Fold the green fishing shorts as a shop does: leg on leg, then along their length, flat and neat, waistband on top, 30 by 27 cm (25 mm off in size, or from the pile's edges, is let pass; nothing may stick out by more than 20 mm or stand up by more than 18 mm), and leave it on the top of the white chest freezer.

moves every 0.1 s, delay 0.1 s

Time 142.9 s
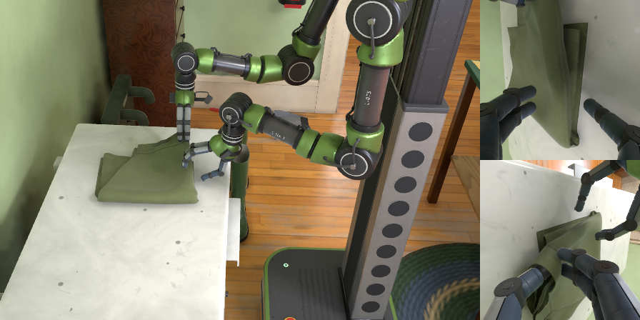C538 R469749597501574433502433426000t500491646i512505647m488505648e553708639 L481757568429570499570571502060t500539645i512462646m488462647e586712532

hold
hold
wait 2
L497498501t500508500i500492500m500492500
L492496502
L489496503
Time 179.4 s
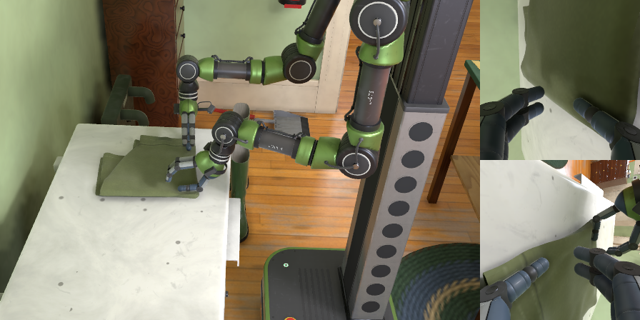C538 R472762604506559419504419442031t500477645i512525646m488525646e556709643 L468760556419558498558581501036t500525645i512472647m488472647e586712533

L500502499t500506501
Rt500494501 Lt500507501
Rt500493502 Lt500508501
Rt500492502
Rt500492502 Lt500509502
R501502499t500492502 Lt500509502
Rt500491502
Lt500509502
Rt500491502 Lt500510502
Rt500490502
R501499499 L501500499
R501494499 L501495499500500499500t500510501
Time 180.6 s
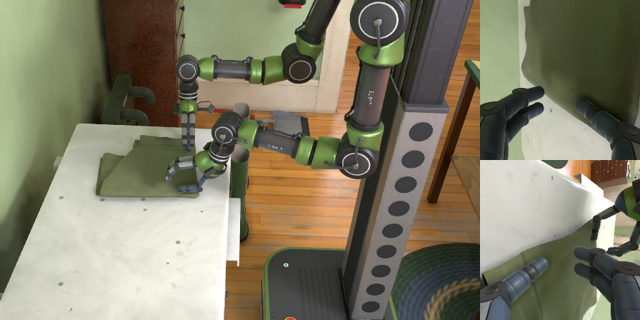C538 R472761604506559419504419441033t500476645i512525646m488525646e556709643 L468760556419558498558581501038t500528645i512472647m488472647e585712533

R501489499500499500500t500490501 L501490499t500510501
R501484500 L502485499
R501482501 L503483499
R502482501t500499500 L504483499
R502484502t500505499 L505486500t500501500
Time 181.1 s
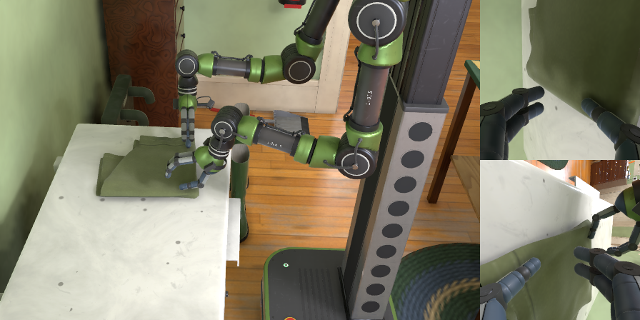C538 R472756604506559420505419441042t500466647i512525646m488525646e556709643 L468755556419559498559581501047t500537646i512472647m488472647e586712533

R501487503501500500500t500507499 L505490500500500499500t500494499
R500489505502501500500t500507499 L506495501500499498500t500492499
R498489507504501500500 L509497501500499497500
R497490510505502500500 L513498502500500496500
R495490514506501500500 L519498502500500495500
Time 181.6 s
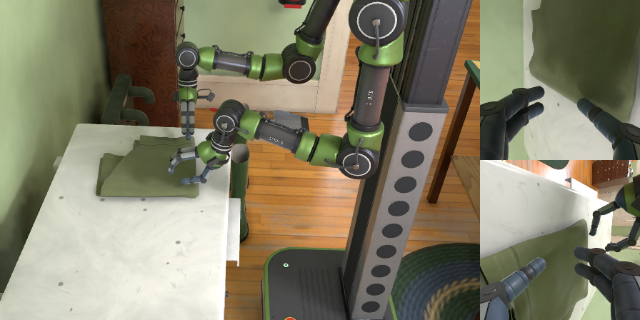C538 R472751606506561421504421439035t500473646i512525646m488525646e556709643 L470752556421561498561579501041t500530646i512472647m488472647e586712533

R494491518507502500500 L524498503500500495500
R493491521507501500500 L528498504500500495500
R492493524507502500500 L531499505500500495500
R490493526506501500500 L534499505500500495500
R489495529506501500500 L537499505500500495500
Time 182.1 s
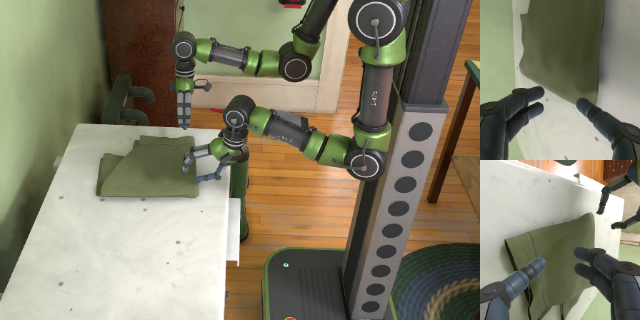C538 R468748614503569427503427431035t500474645i512525646m488525646e553708644 L481752558426567498567574502040t500529645i512472647m488472647e591712531

R488496531507502500500 L540499506500500495500
R490497526 L534499505
R494498516504501500500 L521499503500500498500
hold
hold
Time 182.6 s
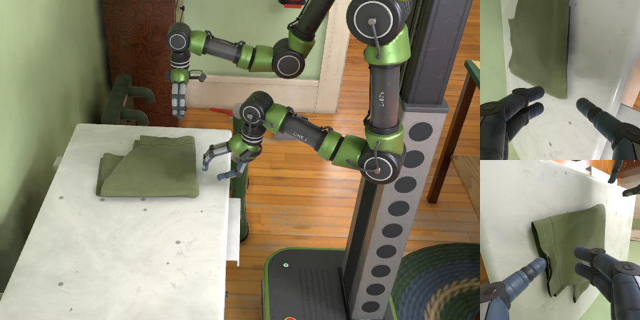C538 R464747625502574433502433426035t500474645i512525646m488525646e548706646 L494751560429571498571571502040t500529645i512472647m488472647e599710526

hold
R505500485498499500500 L489495492
R510500470497499500500 L478491485
R513501459496498500500 L469487480501500500500
R513501458495498500500 L466487480
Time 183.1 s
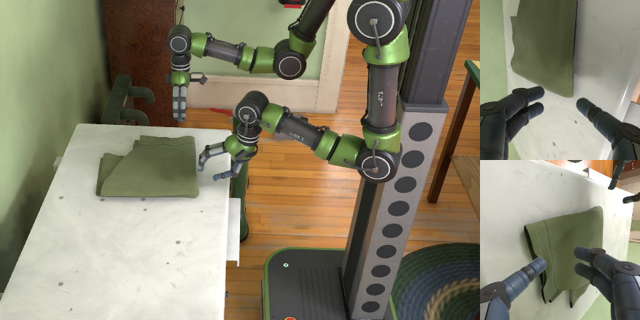C538 R465747619503573432502431427035t500474645i512525646m488525646e549706645 L490750557429571498571571502040t500529645i512472647m488472647e598711528

R512502459495498500500 L464489482
R512503461495498500500 L463492485
R512503464495498500500 L462494489500500501500
R511504467495499500500 L462496493500500502500
R510504470495499501500 L460498497500500503500
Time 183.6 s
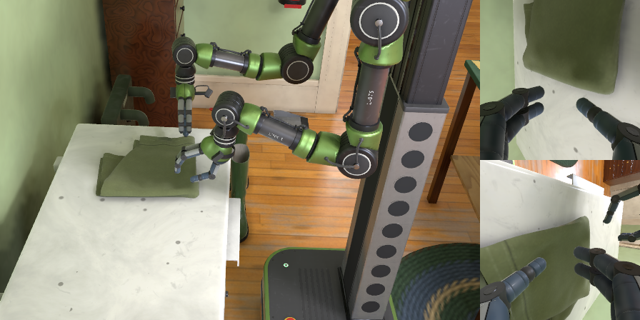C538 R471748602505568427504427432035t500474645i512525646m488525646e553708641 L474746550429571499571571502040t500529645i512472647m488472647e585712533

R509504472495498501500 L458499499499500504500
R508505476495498500500 L454500501499500505500
R507505479495498500500 L452500501500500505500
R505506484495498500500 L451500502500500505500
R505506487495498500500 L452499503500500505500
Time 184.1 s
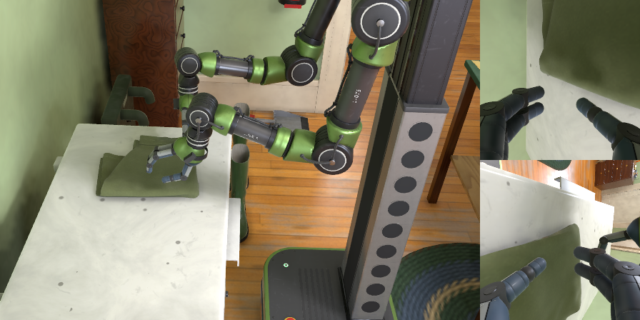C538 R474750591507563422506422438035t500474645i512525646m488525646e556709640 L454746549425566499566575502040t500529645i512472647m488472647e570712536

R503506492496499500500 L453500505500500505500
R502506495497499500500 L454500506500500505500
R501507497 L457500506500500504500
R501508498 L460500506500500504500
R501509498 L464501505500500504500
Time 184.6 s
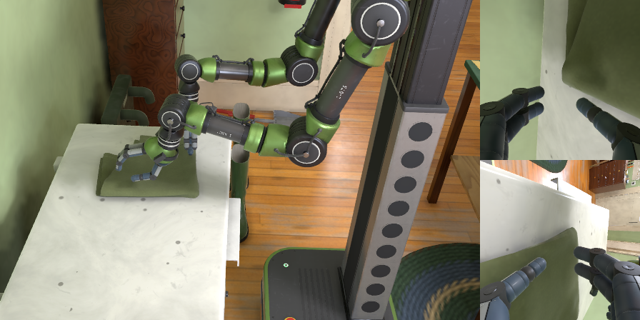C538 R475753588509559420507419441035t500474645i512525646m488525646e556709640 L434746550421561498561579501040t500529645i512472647m488472647e554708538

R501511498 L467503506
R501512499 L470506506
R501513499 L472508506
R501513500 L476511505
R501513500 L480512504
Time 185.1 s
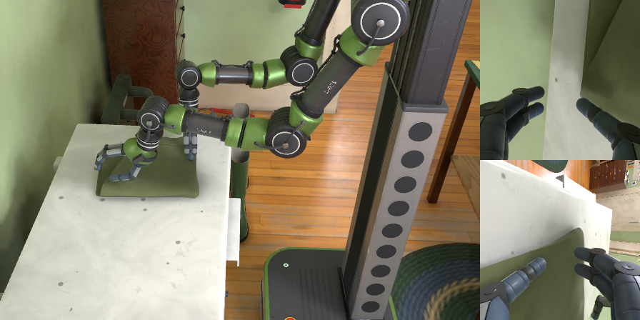C538 R475758587509559420507419442035t500474645i512525646m488525646e556709639 L419749552419559498559581501040t500529645i512472647m488472647e541703540

R501509500 L488513503
L495511501
L500511500
R502500499t500496501 L500510500
R502493499 L501510500
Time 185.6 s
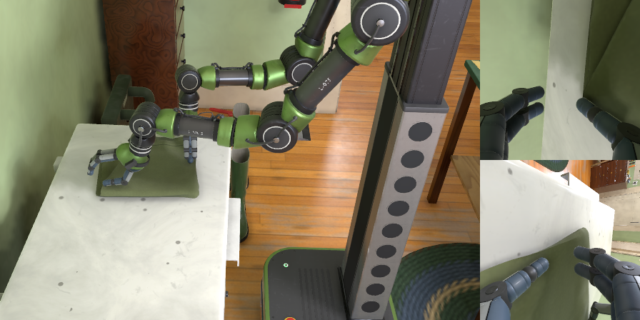C538 R475761587509559420507419441031t500477645i512525646m488525646e556709639 L415754553419559498559581501040t500529645i512472647m488472647e535700541

R501486499t500495501 L500509500
R501482498t500495501 L501509500
R501482498 L501509500
R502485497t500501500 L501509500
R502490496 L502509500
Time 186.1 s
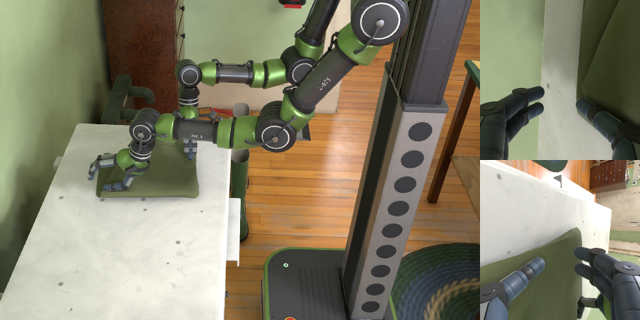C538 R475756587509559420507419441037t500472646i512525646m488525646e556709639 L415759553419559498559581501039t500529645i512472647m488472647e534699541

R502494490 L501506500
R502497482 L501504500
R502499474 Lt500503501
R503500470 Lt500504501
R503500474
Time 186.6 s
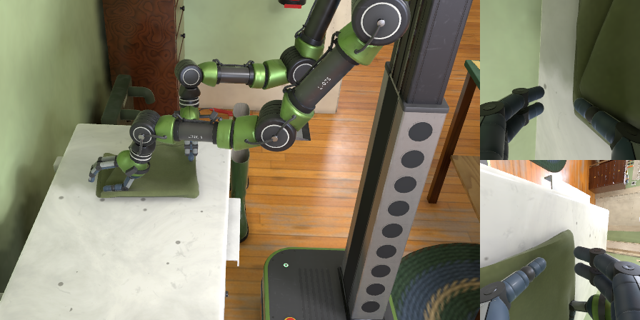C538 R476754580509559420507419441035t500474646i512525646m488525646e556708638 L415760553420559498559580501037t500526645i512472647m488472647e534699541

R503500482 Lt500505501
R502503490 L501497499t500506501
R501506495 L501493499
R501510498 L501489499t500506501
R501513499 L501486499
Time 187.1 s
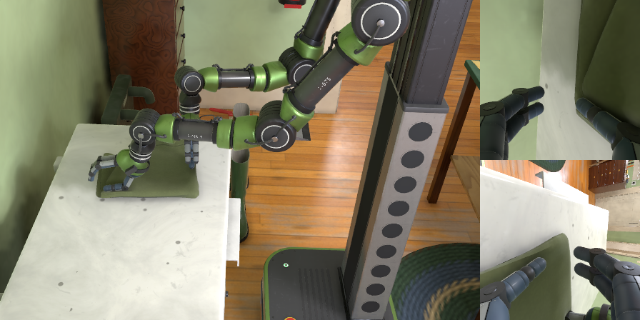C538 R477755574509559420507419441035t500474646i512525646m488525646e555708636 L415759553420559498559580501040t500530646i512472647m488472647e534699541

R501515499 L501484499
R501516499 L501483498t500501500
R501512500 L502483498t500498500
L501483497t500497500
L504483495
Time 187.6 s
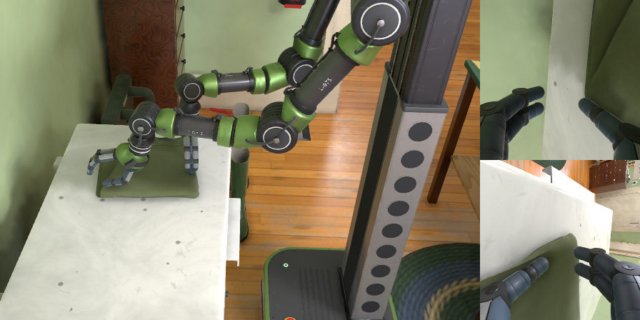C538 R477761573509559420507419442031t500477645i512525646m488525646e555708636 L415753552419559498559581501043t500532646i512472647m488472647e535700541

R502500500t500495501 L506483492
R502494499t500494501 L513482487
R502487499t500493501 L518481481
R502483499t500493501 L524480476
R502482499t500495501 L528481474
